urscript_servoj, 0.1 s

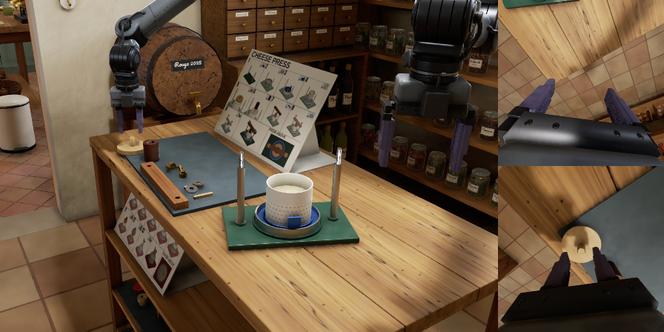R joints -4 38 12 45 -50 -37 -27, 259 -605 899, 0 0 -100, -77 64 0, 44. L joints -7 -1 11 111 3 -104 20, 379 319 1110, 0 0 -100, -57 82 0, 94. Torso joints 758. Base. Camera 1065 595 1399, -68 -61 -40, -67 74 1
servoj([-0.0702, 0.6563, 0.2134, 0.7906, -0.8709, -0.6484, -0.4671]) # right
rq_move(137) # right
servoj([-0.1243, -0.0141, 0.1929, 1.9450, 0.0566, -1.8201, 0.3558]) # left
rq_move(0) # left
set_torso([0.758])
set_base([0.000, 0.000, 0.0000])

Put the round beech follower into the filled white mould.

servoj([0.0011, 0.6414, 0.1616, 0.6563, -0.7945, -0.6021, -0.5515]) # right
set_base([0.000, 0.000, 0.0002])
